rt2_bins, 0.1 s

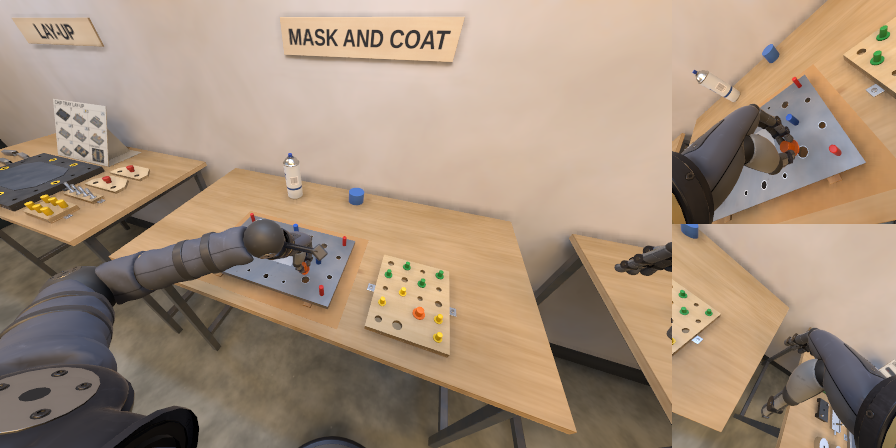R 460 -370 278, 0 0 -100, 100 0 0, 96, tips 15 -12 123, 21 106 124, 4 106 125, -13 107 122, -28 104 102. L 486 233 93, 0 0 -100, -100 -2 0, 11, tips 15 -33 124, 23 -58 125, 7 -61 125, -10 -42 56, -22 -41 51. Base. Head 18 41. Camera 130 26 594, 72 23 -66, 31 -95 0

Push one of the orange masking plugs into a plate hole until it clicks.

0 128 128 128 128 128 128 0 128 128 128 128 128 128 128 128 128 128 128 128 128 128 128 128 128 122 128 126 128 255 128 128 128 128 128 128 128 128 128 128 128 128 128 128 128 128 128 128 128 128
